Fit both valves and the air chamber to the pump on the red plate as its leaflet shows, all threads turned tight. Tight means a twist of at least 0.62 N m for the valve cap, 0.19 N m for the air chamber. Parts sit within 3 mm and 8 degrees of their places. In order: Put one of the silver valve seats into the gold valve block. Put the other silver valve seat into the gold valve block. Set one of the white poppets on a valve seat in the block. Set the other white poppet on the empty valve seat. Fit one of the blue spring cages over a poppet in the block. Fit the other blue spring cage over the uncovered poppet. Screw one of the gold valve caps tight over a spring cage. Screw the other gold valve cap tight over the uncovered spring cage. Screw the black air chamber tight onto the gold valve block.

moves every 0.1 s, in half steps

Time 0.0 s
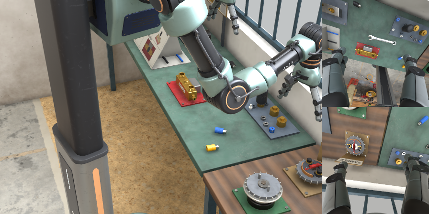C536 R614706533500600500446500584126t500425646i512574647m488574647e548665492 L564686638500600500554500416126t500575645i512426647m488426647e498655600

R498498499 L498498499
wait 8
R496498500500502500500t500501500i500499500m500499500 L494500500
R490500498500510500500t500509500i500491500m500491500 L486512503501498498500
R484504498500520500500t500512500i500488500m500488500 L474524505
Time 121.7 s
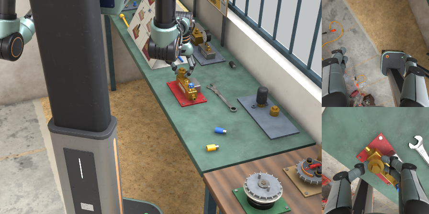C536 R525745647500600500590500457025t500478644i512520646m488520646e508673570 L402714655498597526597508476126t500575645i512426647m488426647e381668565

R502498497500610500500
R502496497500610500500
R502498497500610500500
R502498497500604500500t500524490i500481493m500481493
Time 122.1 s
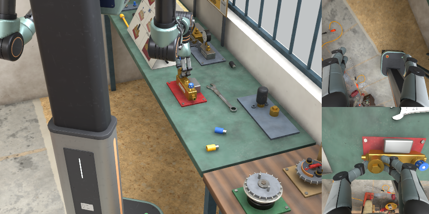C536 R526745647500600500530500405025t500478644i512520646m488520646e508673570 L402714655498597526597508476126t500575645i512426647m488426647e381668565

R502496497500564500500t500508497i500493498m500493498
R501498496500522500500t500499500i500501500m500501500
Rt500498500i500502500m500502500
Rt500498500i500503500m500503500
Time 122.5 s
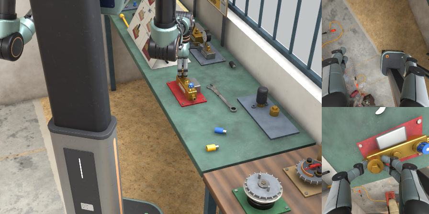C536 R526745646500600500502500400030t500475645i512522646m488522646e508673570 L402714655498597526597508476126t500575645i512426647m488426647e381668565

R501498498t500497500i500504500m500504500
Rt500495500i500507500m500506500
Rt500494500
Rt500497500m500504500
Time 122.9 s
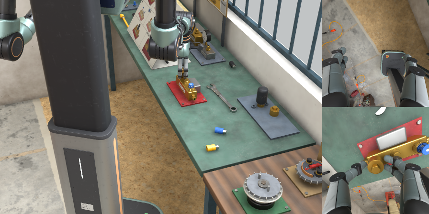C536 R526745647500600500502500400041t500470645i512528646m488528646e509673570 L402714655498597526597508476126t500575645i512426647m488426647e381668565

R500498497500494500500t500499501
R500498497500456500500
R500498497502416501500
R500498497502396501500
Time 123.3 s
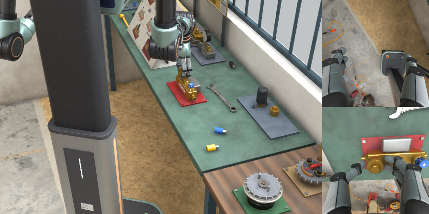C536 R526745646500600500533500406042t500470646i512529646m488529646e509673570 L402714655498597526597508476126t500575645i512426647m488426647e381668565

R500498497500392500500
R498498499500392500500
R498498499500394500500
R498498499500394500500
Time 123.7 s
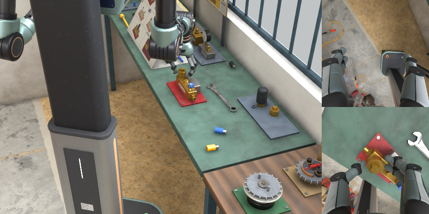C536 R526745646500600500595500469042t500470646i512529646m488529646e509673570 L402714655498597526597508476126t500575645i512426647m488426647e381668565

R500498497502392501500
R500500497502394501500
R501500498501394498500
R500498500501394498500
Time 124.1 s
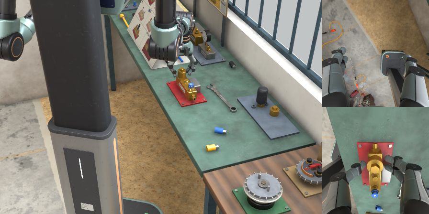C536 R526745647500600500589500546042t500470646i512529646m488529646e508673570 L402714655498597526597508476126t500575645i512426647m488426647e381668565

R500498497500392500500
R500498497500392500500
R500498497500392500500
R501498498500392500500
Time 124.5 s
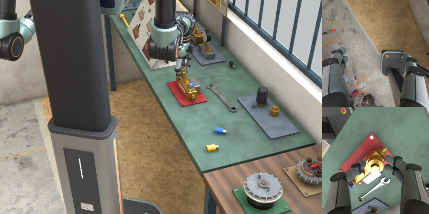C536 R526745646500600500528500596042t500470646i512529646m488529646e508673570 L402714655498597526597508476126t500575645i512426647m488426647e381668565

R501498498500392500500
R501498498500392500500
R498498499500394500500
R498498499500390500500
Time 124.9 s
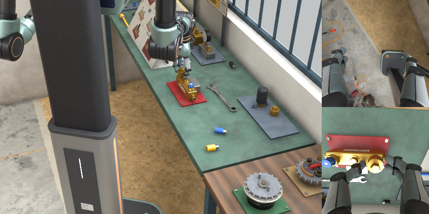C536 R526745647500600500459500591042t500470646i512529646m488529646e508673570 L402714655498597526597508476126t500575645i512426647m488426647e381668565

R500498497500390500500t500505500i500497501m500497501
R500498497500392500500t500506500i500491501m500491501
R500498497500394500500i500496500m500496500
R500498497500394500500t500506500i500495500m500494500
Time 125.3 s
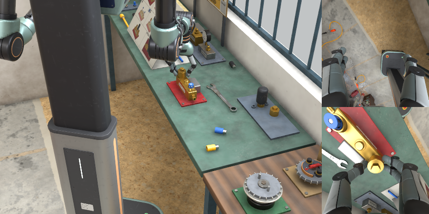C536 R526745646500600500403500523032t500475646i512524647m488524647e508673570 L402714655498597526597508476126t500575645i512426647m488426647e381668565

R500498497500400500500t500506499i500496499m500496499
R500498500502438501500t500518494i500487496m500487496
R498498499502486501500t500529486i500478491m500478491
R498498499500542500500t500530485i500477491m500477491
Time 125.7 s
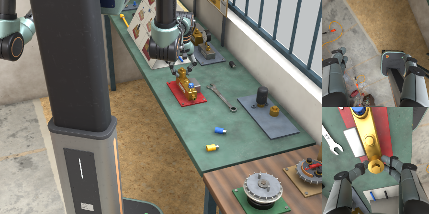C536 R526745646500600500400500492025t500479645i512521646m488521646e509673570 L402714655498597526597508476126t500575645i512426647m488426647e381668565

R498498499500584500500t500525489i500481493m500480493
R498498499500602500500t500518493i500486496m500485496
R498498499500608500500t500520492i500484495m500483495
R498498499500606500500t500519492i500485495m500484495
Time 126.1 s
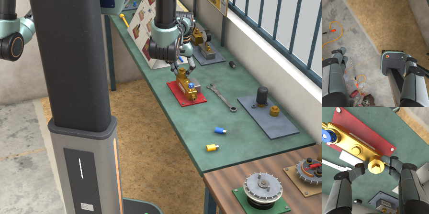C536 R526745646500600500422500563025t500478645i512521646m488521646e509673570 L402714655498597526597508476126t500575645i512426647m488426647e381668565

R500498500500606500500
R500498500500608500500t500517494i500487496m500486496
R500498500500608500500
R500498500500606500500t500520492i500485495m500484495
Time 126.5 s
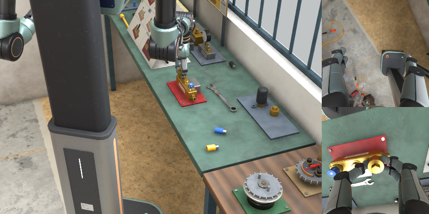C536 R526745646499600500492500600026t500478645i512521646m488521646e509673570 L402714655498597526597508476126t500575645i512426647m488426647e381668565

R502498501500608500500t500522491i500484495m500483494
R502498501500608500500
R503498500500606500500
R503498500500608500500t500521491i500485495m500484494
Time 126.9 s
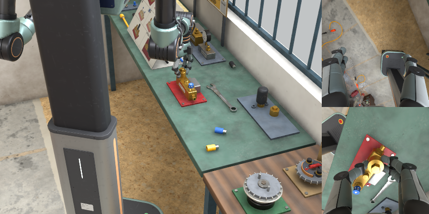C536 R525746646499600500566500575025t500478645i512520646m488521646e508673570 L402714655498597526597508476126t500575645i512426647m488426647e381668565

R503498500500608500500t500520492m500485495
R503498500498608499500i500486495
R503498500498608499500
R502498497500608500500m500486495
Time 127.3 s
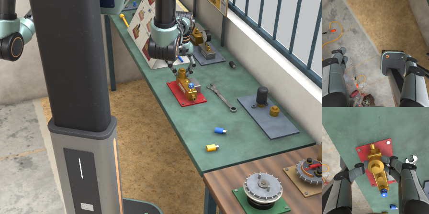C536 R525746647500600500600500504026t500478645i512520646m488521646e508673570 L402714655498597526597508476126t500575645i512426647m488426647e381668565

R502498497500608500500
R502498497500608500500t500517494i500488497m500488496
R502498497500608500500t500519493i500487496m500486496
R502498497500606500500t500520492m500485495
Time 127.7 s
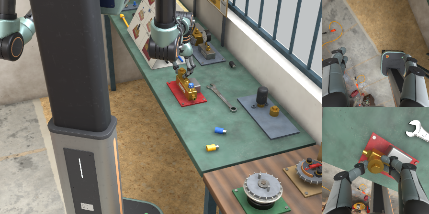C536 R526746647500600500572500430026t500478645i512520646m488521646e509673570 L402714655498597526597508476126t500575645i512426647m488426647e381668565

R502498497500608500500t500519492m500486495
R501498496500608500500t500519493
R500498497500598500500t500514495i500490497m500490497
R500498497500562500500t500505499i500497499m500496499
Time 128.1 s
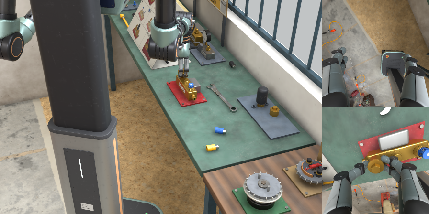C536 R526746647500600500511500401026t500478645i512520646m488521646e508673570 L402714655498597526597508476126t500575645i512426647m488426647e381668565

R500498497500522500500t500499500i500501500m500501500
Rt500498500i500502500m500502500
Rt500497500i500504500m500503500
Rt500497500i500504500m500504500
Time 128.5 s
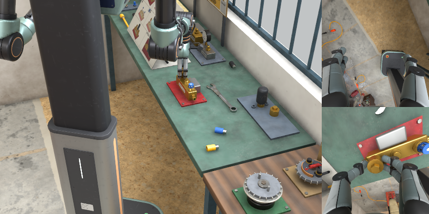C536 R526746646500600500501500400032t500474646i512523646m488524647e508673570 L402714655498597526597508476126t500575645i512426647m488426647e381668565

Rt500494499i500507500m500506500
Rt500496499
Rt500497500
R500498497500492500500m500502500
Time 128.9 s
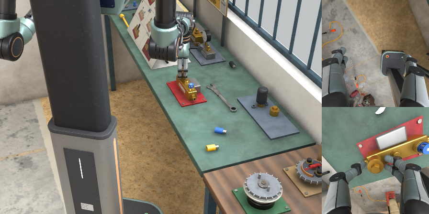C536 R526746646500600500501500400042t500470645i512529646m488528647e508673570 L402714655498597526597508476126t500575645i512426647m488426647e381668565

R500498497500454500500
R501498498500412500500
R501498498500392500500
R500498497500390500500
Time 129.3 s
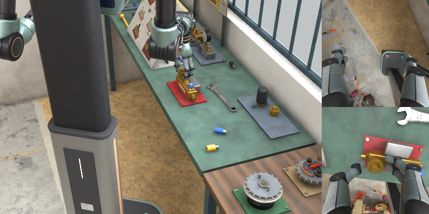C536 R526746646500600500562500421043t500469646i512529646m488529647e509673570 L402714655498597526597508476126t500575645i512426647m488426647e381668565

R500500497500392500500
R500500497500390500500
R498498499502390501500
R498498499502390501500
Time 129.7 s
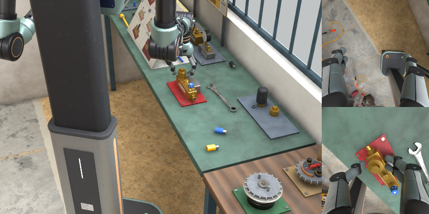C536 R526746646500600500598500481043t500469646i512529646m488529647e509673570 L402714655498597526597508476126t500575645i512426647m488426647e381668565

R501498498500390500500
R501498498500388500500
R500498497500390500500
R500498497500390500500
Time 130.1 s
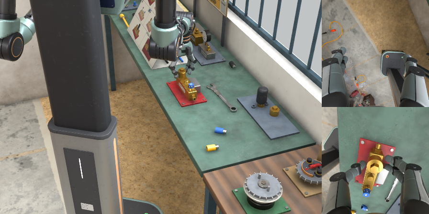C536 R526746646500600500573500568043t500469646i512529646m488529647e509673570 L402714655498597526597508476126t500575645i512426647m488426647e381668565

R500498497502390501500
R500498497502392501500
R500498497500388500500
R498498499500392500500
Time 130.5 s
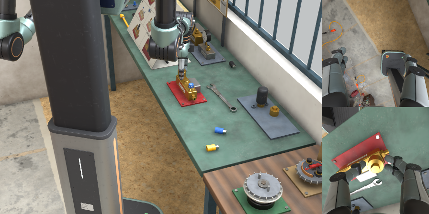C536 R526746646500600500500500600043t500469646i512529646m488529647e509673570 L402714655498597526597508476126t500575645i512426647m488426647e381668565

R500498500500390500500
R501498498500390500500
R500498497502390501500
R500500497502390501500
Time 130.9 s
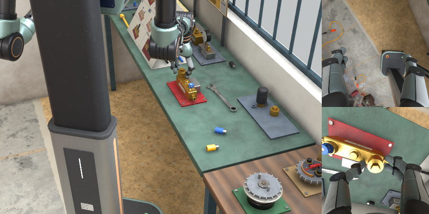C536 R526746646499600500426500567043t500469646i512529646m488529647e509673570 L402714655498597526597508476126t500575645i512426647m488426647e381668565

R500500497501390498500
R500498500501392498500
R498498499500392500500
R500498497500392500500t500505500i500496500m500496500
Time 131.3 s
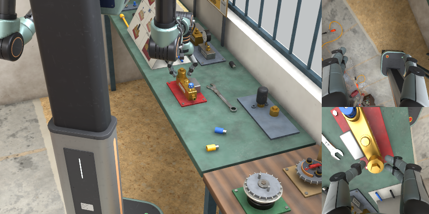C536 R526746646500600500400500491043t500469646i512529646m488529647e508673570 L402714655498597526597508476126t500575645i512426647m488426647e381668565

R500498497500390500500i500495500m500495500
R501498498500390500500t500506500m500495500
R501498498500392500500t500506500i500495500m500495500
R500498497500398500500t500505500i500495500m500495500
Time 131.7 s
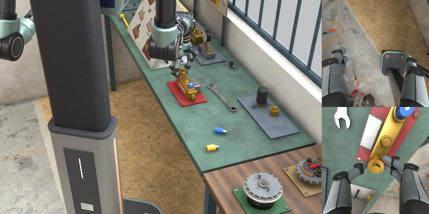C536 R526746646500600500438500421031t500476646i512524646m488524647e509673570 L402714655498597526597508476126t500575645i512426647m488426647e381668565

R500498497500434500500t500501500i500499500m500499500
R498498499502482501500t500511496i500494498m500493498
R500498497502528501500t500523490i500486494m500485494
R500498497500560500500t500530485i500479491m500478491
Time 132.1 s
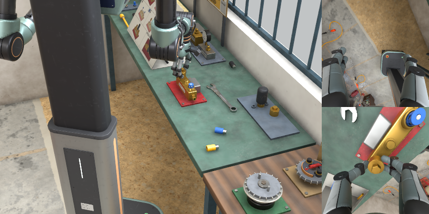C536 R526746647499600500441500419026t500478645i512520645m488522646e509673570 L402714655498597526597508476126t500575645i512426647m488426647e381668565

R500498497500574500500i500481493
R498498499500574500500t500534482i500476491m500473489
R497496500500562500500t500541474i500469485m500466483
R496496502500548500500t500542473i500468485m500464483
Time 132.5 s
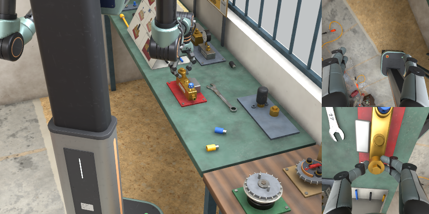C536 R526746646500600500410500456024t500479644i512519645m488522646e509673570 L402714655498597526597508476126t500575645i512426647m488426647e381668565

R495496504500542500500m500464482
R495496504500542500500
R494496505501542498500
R495496506503542500500
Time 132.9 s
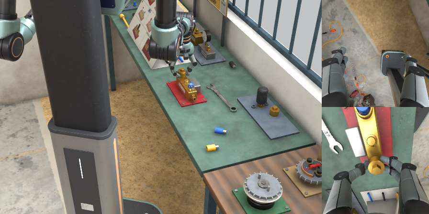C536 R526746646500600499402500481024t500479644i512519645m488522646e509673570 L402714655498597526597508476126t500575645i512426647m488426647e381668565

R494496508502542501500
R494496508502540501500
R493496510503528500500
R495496514503514500500
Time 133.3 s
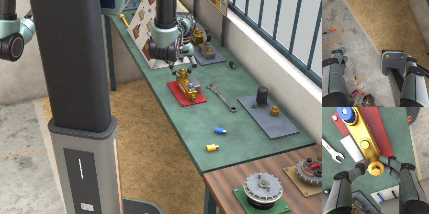C536 R526746645500600499400500506023t500479644i512516645m488522646e508673570 L402714655498597526597508476126t500575645i512426647m488426647e381668565

Rt500542472i500473486
Rt500534482i500479491m500471488
Rt500513495i500493497m500489497
R496496515503500500500t500499500i500501500m500501500
R498496513503498500500t500498500i500502500m500502500
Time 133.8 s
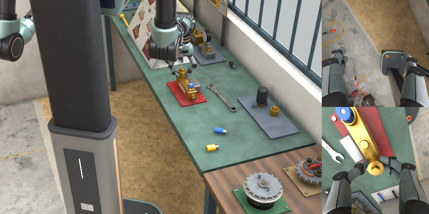C536 R526746645499600499400500507025t500477645i512517645m488522646e508673570 L402714655498597526597508476126t500575645i512426647m488426647e381668565

R500496510503496500500t500498500i500503500m500503500
R502496504501494498500t500498500i500503500m500505500
R503498500t500496500i500508501m500505501
R502498497500496500500t500494500i500510501
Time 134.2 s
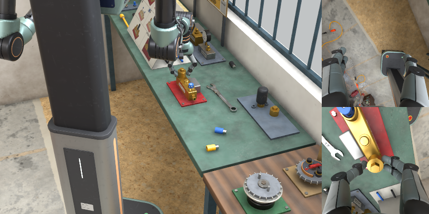C536 R526746647500600500400500504037t500472645i512524646m488527646e508673570 L402714656498597526597508476126t500575645i512426647m488426647e381668565

Rt500496500i500509501m500503500
Ri500504500
Rm500501500
R500496497t500499500i500501500m500502500
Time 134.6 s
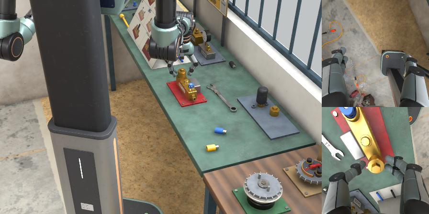C536 R526746647500600500400500503043t500469645i512530646m488529646e509673570 L402714655498597526597508476126t500575645i512426647m488426647e381668565

R500484497
R500468497
R500448500
R501430498500504500500
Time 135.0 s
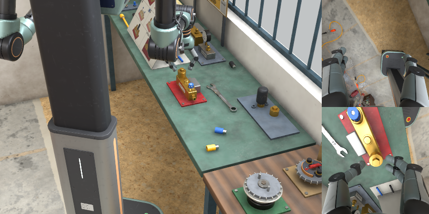C536 R526737647500600500400500503045t500468645i512531646m488531646e508673569 L402714655498597526597508476126t500575645i512426647m488426647e381668565

R502412497500518500500
R510404490500534500500
R539430472500542500500
R571462453499544502500
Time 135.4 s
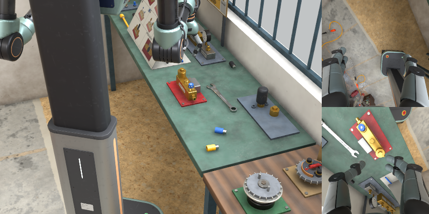C536 R532720643500600500404500529046t500468645i512531646m488531646e512673567 L402714655498597526597508476126t500575645i512426647m488426647e381668565

R588484444499544502500
R596494440500544500500
R593498440500544500500
R592498442500544500500
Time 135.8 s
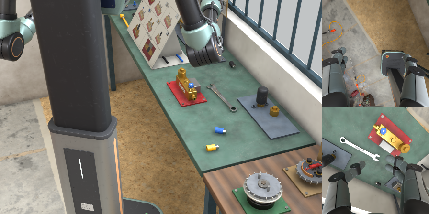C536 R552719631500600500419500559046t500468645i512531646m488531646e538668553 L402714655498597526597508476126t500575645i512426647m488426647e381668565

R588498444500542500500
R590500441500544500500
R590500441500544500500
R593498440500544500500
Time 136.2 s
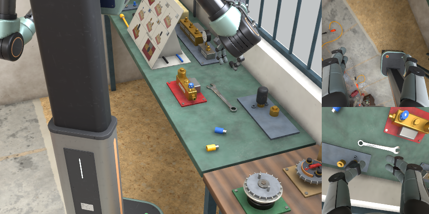C536 R572719618500600500442500582046t500468645i512531646m488531646e562650541 L402714655498597526597508476126t500575645i512426647m488426647e381668565

R592498442500544500500
R593498440500544500500
R589498442502542501500
R586498443500542500500
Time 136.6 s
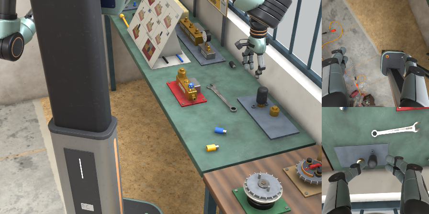C536 R591720607500600500468500595046t500468645i512531646m488531646e579626537 L402714655498597526597508476126t500575645i512426647m488426647e381668565

R589498442500544500500
R586502447500542500500
R569522459501538498500
R541546473501532498500
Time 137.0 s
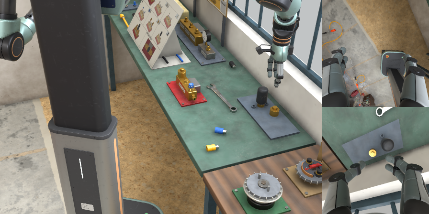C536 R610724596500600501502499600046t500468645i512531646m488531646e584615538 L402714655498597526597508476126t500575645i512426647m488426647e381668565

R523562480500532500500
R511572488498536499500
R504578495498540499500
R498568499498536499500
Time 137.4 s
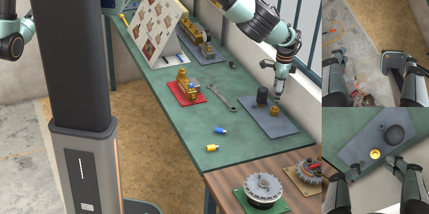C536 R613739593499600500530500595046t500468645i512531646m488531646e573637539 L402714655498597526597508476126t500575645i512426647m488426647e381668565

R494546501498528499500
R494524501501516498500
R497508500501506498500
hold
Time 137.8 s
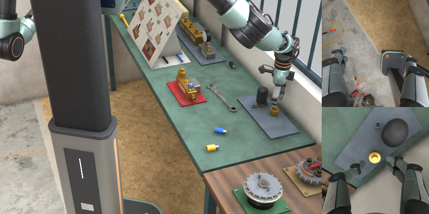C536 R613744594499600500540500592046t500468645i512531646m488531646e570644542 L402714655498597526597508476126t500575645i512426647m488426647e381668565

hold
hold
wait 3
R496496499
hold
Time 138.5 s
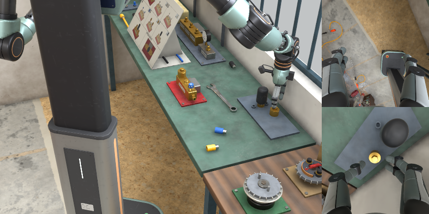C536 R613744594500600500540500592046t500468645i512531646m488531646e569644542 L402714655498597526597508476126t500575645i512426647m488426647e381668565

hold
R498500499
R497510498
R495524496
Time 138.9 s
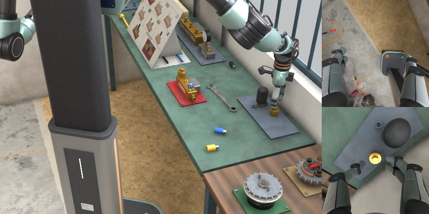C536 R613746593500600500540500592046t500468645i512531646m488531646e569644542 L402714655498597526597508476126t500575645i512426647m488426647e381668565

R497538498
R500544497
R497536500
R497520500
